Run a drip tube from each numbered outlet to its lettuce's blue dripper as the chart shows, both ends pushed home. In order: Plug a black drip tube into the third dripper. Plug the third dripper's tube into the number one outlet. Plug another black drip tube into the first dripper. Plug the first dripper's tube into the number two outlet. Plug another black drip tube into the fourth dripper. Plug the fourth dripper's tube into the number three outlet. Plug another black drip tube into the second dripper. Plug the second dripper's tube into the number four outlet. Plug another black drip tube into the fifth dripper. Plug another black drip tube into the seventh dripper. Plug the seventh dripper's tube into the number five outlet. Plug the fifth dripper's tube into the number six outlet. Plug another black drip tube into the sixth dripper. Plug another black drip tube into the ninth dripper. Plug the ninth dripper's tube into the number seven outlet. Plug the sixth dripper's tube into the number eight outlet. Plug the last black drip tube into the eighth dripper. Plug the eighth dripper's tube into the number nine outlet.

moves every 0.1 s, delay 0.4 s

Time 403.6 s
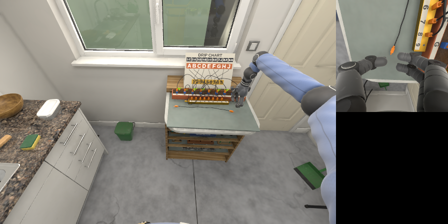C547 R631692454499600500511500599022t500477658i515521660m485521660e640589347

hold
R499499498
R497507499500502500500e490501507
R494518501500506500500e485503509
R492530503500509499500e478511510
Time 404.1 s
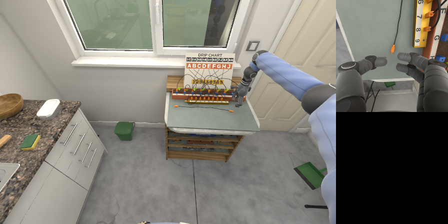C547 R631691454500600500519500598022t500477658i515521660m485521660e640588347

R491539503500511499500e473519510
R492540502501510500500
R495533501501507500500
R497522498
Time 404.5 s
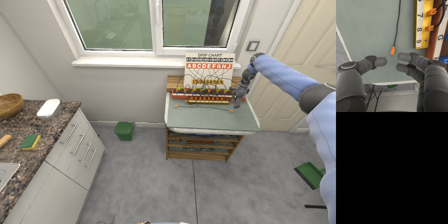C547 R630697455500600499525501597022t500477658i515521660m485521660e638588349

R498511498
R499503498
hold
hold
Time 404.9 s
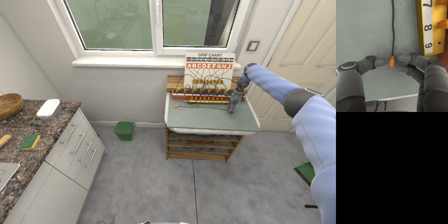C547 R628713455500600499536501593022t500477658i515521660m485521660e629596351

hold
hold
hold
hold
hold
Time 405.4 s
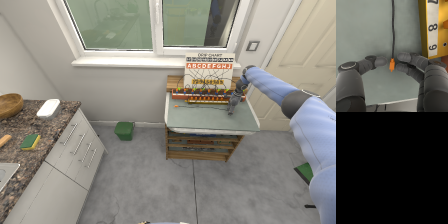C547 R628715456500600500536500593022t500477658i515521660m485521660e628597351

R498499498t500506500i500495500m500495500
R498501498
R498501498t500505500m500495500
Rt500503500i500495500m500495500
Rt500503500m500495500
Rt500503500i500495500m500495500
Rt500498500i500495500m500501500
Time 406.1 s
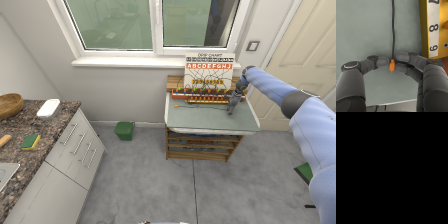C547 R628716456500600500536500593013t500482658i515518660m485517660e628598351

Ri500495500
R499497498i500495500
R499493498i500495500
R499487498i500495500
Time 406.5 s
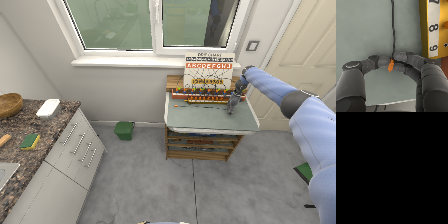C547 R628716456500600500536500593007t500484659i515513660m485514660e628598352

R499483498i500495500
R498483498t500504499i500498499m500497499
R498485498t500507497i500497497m500495498
R499490498
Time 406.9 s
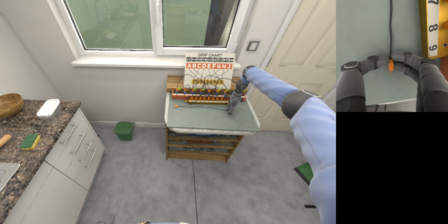C547 R628715456500600500536500593007t500482659i515507660m485515660e628598351

Ri500498498
Rt500505498
hold
hold
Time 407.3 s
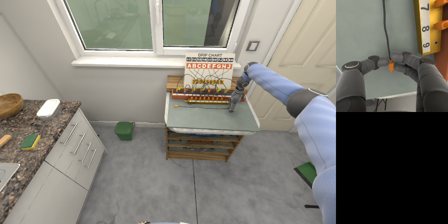C547 R628709456500600500536500593003t500484658i515505659m485515660e631595350

R500498496503502501500
R501497493506505503500
R505496488509508506500t500506497i500497498m500494498
R508495484512510508500i500496498e547523451
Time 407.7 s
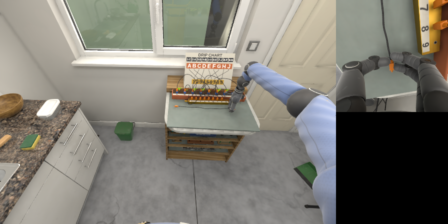C547 R628709455500600500536500593003t500484658i515505659m485515660e631595350

R511494480515512510500t500507496m500493497
R513493476516513511500t500508496i500495498m500492497
R514491474516513511500t500509495i500494497m500491496
R514491472516513511500t500510495
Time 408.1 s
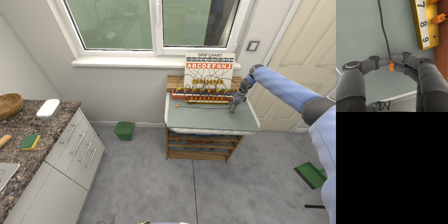C547 R629708453495599510544493589003t500485658i515505659m485515660e643597341

R515491471515512511500i500493496m500491496
R516491470515511511500
R518489471515511510500t500510494m500491496
R521487471516512510500e529488438
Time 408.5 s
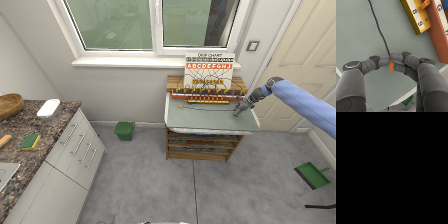C547 R634706444486593533562482577002t500485659i515504659m485514660e665606314

R523484473516512511500
R528478476517513511500
R532472481518514512500
R530471492518514512500
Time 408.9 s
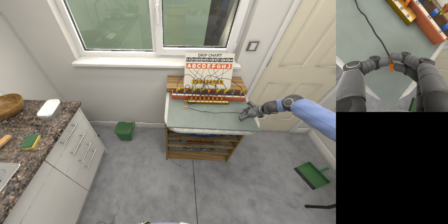C547 R641702433481582555577478560001t500486659i515503659m485514660e681606286

R523474505518513511500
R510481520518513510500
R498488532517513510500e486537507
R487495540516513510500e478550518
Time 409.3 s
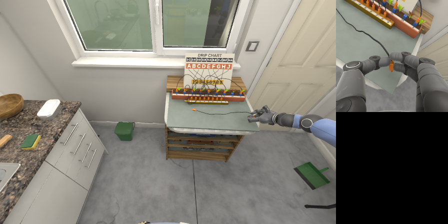C547 R654692425483563575590479538000t500486659i515503659m485514660e691597263

R480497546516513509500e470559525
R477499548515513509500e462563530
R477499549514512509500e456562534
R477499549514512508500e451559537
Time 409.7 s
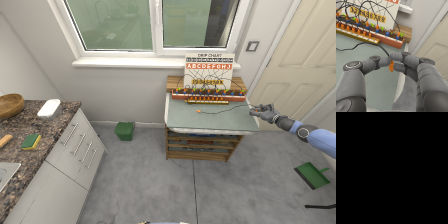C547 R657685436490541590598488517000t500486659i515503659m485514660e690602259

R477500549513512508500e447555541
R479501549511510506500e446546544
R484501549509508505500e447535547
R489502548506505503500e453522547
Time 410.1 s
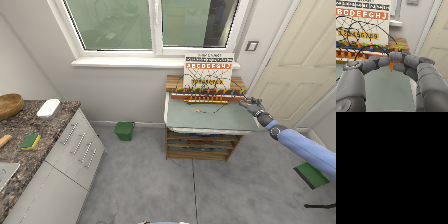C547 R648684457501522598600500499000t500486659i515503659m485514660e676626271

R493503546504503502500e459512547
R496503539
R497504530
R498503520
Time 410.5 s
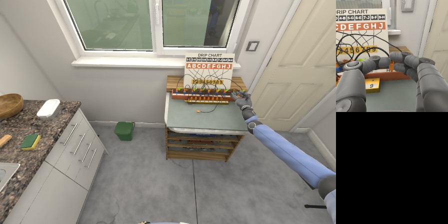C547 R641685479512508599599510487000t500486659i515503659m485514660e656644288

R498502511
R499499504t500509495i500495497
Rt500506497i500497499m500494498
Rt500505497i500498499m500495498
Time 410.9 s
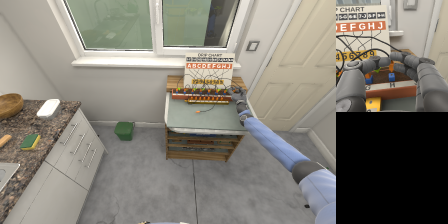C547 R641687494513506599598511486000t500486659i515503659m485514660e642647303

hold
Rt500505497
hold
hold
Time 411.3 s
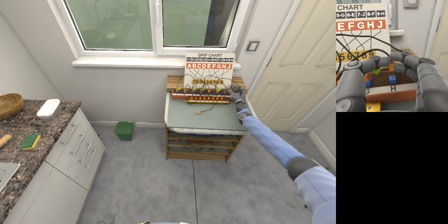C547 R641688496514506599598511486000t500486659i515503659m485514661e639647307

hold
hold
Rt500506497i500497499m500494498
hold
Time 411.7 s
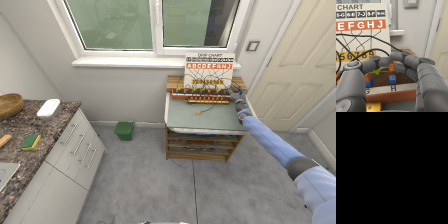C547 R641688496514506599598511486001t500485659i515503659m485514661e639647307

hold
Rm500494497
hold
hold
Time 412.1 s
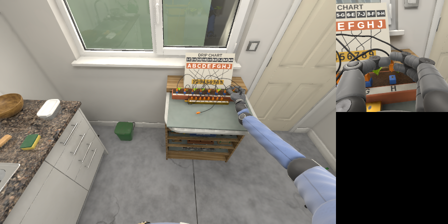C547 R641688496514506599598511486001t500485659i515503659m485514661e639647307

Rt500507496m500493497
R499499498i500496498
R499501495498500500500
R499503493496500499500
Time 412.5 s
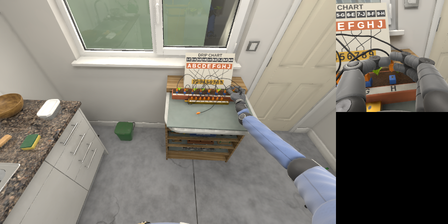C547 R641688496514506599598511486000t500485659i515503659m485514661e639647307

R499503495496500499500
R499503497
R499503500499500500500
R500503501
R500501501
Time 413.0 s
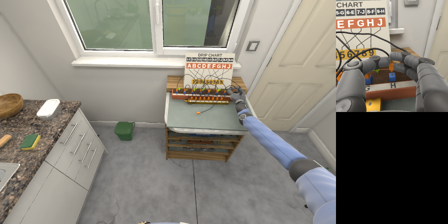C547 R640689495514509599598510485000t500485659i515503659m485514661e640647305

R499501499t500508495m500492496
Rt500509495i500495497
Rt500510494i500494496m500491495
Rt500511494i500493496m500490495
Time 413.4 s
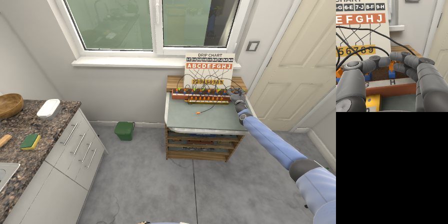C547 R641691495514511598598510485000t500485659i515503659m485514661e640647306

hold
R499500499501500500500
R499500498504500499500e494501505
R498500497506500498500e490504505
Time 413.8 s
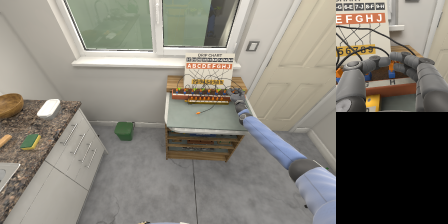C547 R641691495514511598598510485000t500485659i515503659m485514661e640647306

R498501496507500498500
R499502496507500499500
R499503497
R499504499
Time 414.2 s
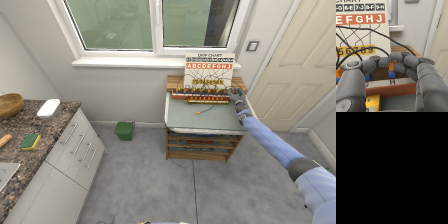C547 R641691495514509599598510485000t500486659i515503659m485514661e640647306

R499503499
hold
hold
hold
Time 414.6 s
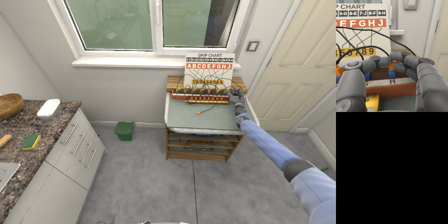C547 R641692494514500599599510486000t500486659i515503659m485514661e636650307

hold
hold
hold
hold
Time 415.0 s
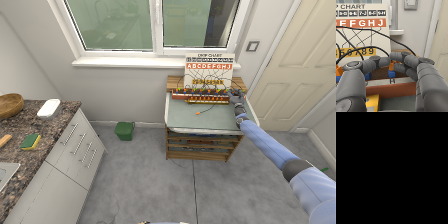C547 R641692494514500599599510486000t500486659i515503659m485513661e636650307

hold
hold
hold
hold
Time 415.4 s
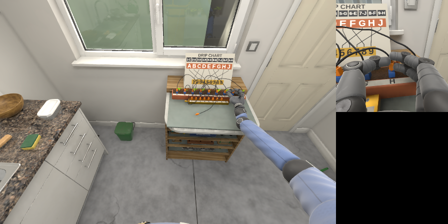C547 R641692494514500599599510486000t500486659i515503659m485513661e636650307

R499500499
R498499499t500507495i500499498m500494496
Rt500500498i500509500m500500498
R499499499t500494500i500515501m500505500
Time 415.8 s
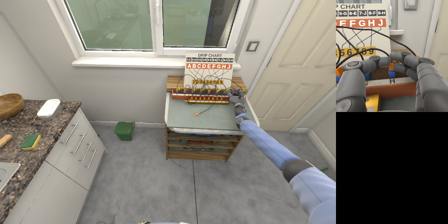C547 R641692494514500599599510486000t500486659i515503659m485513661e636650307

R499498500t500493500i500516501m500505500
R499498501t500494500i500510501m500505500
R499497501m500502500
Rt500500499i500501500
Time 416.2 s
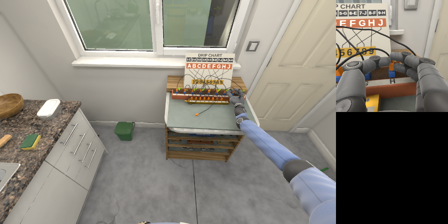C547 R640692494514501599599510486001t500486659i515505659m485514660e636650307

Rt500501500
R499497499
hold
hold
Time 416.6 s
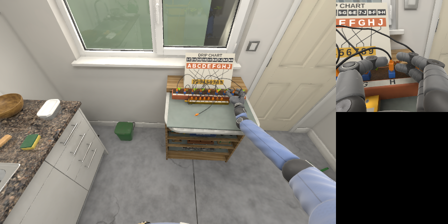C547 R640692495514500599599510486018t500478658i515519660m485519660e635650307

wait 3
Rt500505500i500495500m500495500
R498497499
Rt500504500i500495500m500495500
Rt500503500i500495500m500495500
Rt500498500i500495500m500500499
Ri500495500
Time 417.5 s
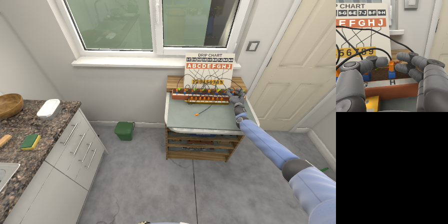C547 R640692495514500599599510486015t500480658i515518660m485518660e635650307

Ri500495500
Rt500503499i500499499m500497499
Rt500507497i500498498m500494498
Rt500510495i500496496m500492496
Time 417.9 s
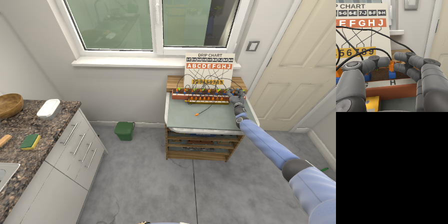C547 R640692495514500599599510486007t500484659i515512660m485515661e635650307

Rt500507496i500497498m500493497
Rt500507496i500496498m500491496
Rt500507496
hold
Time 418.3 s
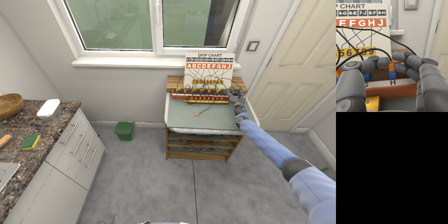C547 R640692495514500599599510486005t500484658i515508659m485515660e635650307

Rt500508496i500496498m500490496
R499498499498500500500t500513493i500492496m500485494
R499498500494500500500t500516490i500490494m500483491
R499498502491500500500t500516490i500489494m500482491
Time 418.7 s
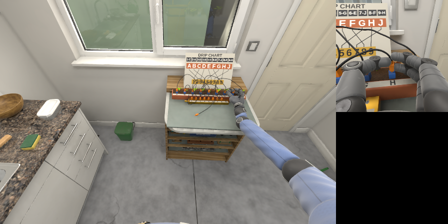C547 R640692495514500599599509486001t500487657i515506657m485515660e635650307

R499498502490500500500
R498500501493500500500
R498502500e501495506
R499505500t500516490e497498506
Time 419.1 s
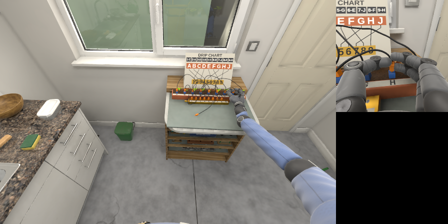C547 R640692495514506599599508485000t500488657i515505657m485514660e637649307

R499509500
R498512499
R498515499
R499515499
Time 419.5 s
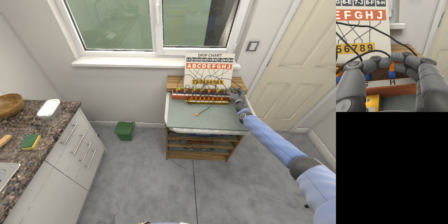C547 R641692496514514598599507485000t500488657i515505657m485514660e640646308

hold
R499506498
R499500498
R499498498
